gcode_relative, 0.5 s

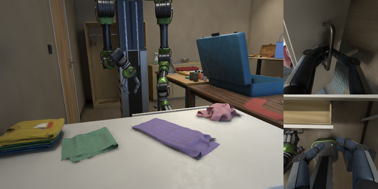R 395 -148 907, 17 0 -99, 0 -100 0, 30, tips 0 -24 145, 12 23 147, -12 23 147. L 433 96 699, 81 -7 -58, -57 4 -82, 0, tips 0 3 142, 12 -2 144, -12 -2 145. Base. Camera 1448 -411 1149, -93 29 -24, 31 95 -4

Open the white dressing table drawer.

T1 G91 G1 X0.0 Y0.0 Z0.0 A0.0 B0.0 C0.0 S29.5
T2 G91 G1 X-12.4 Y1.6 Z0.0
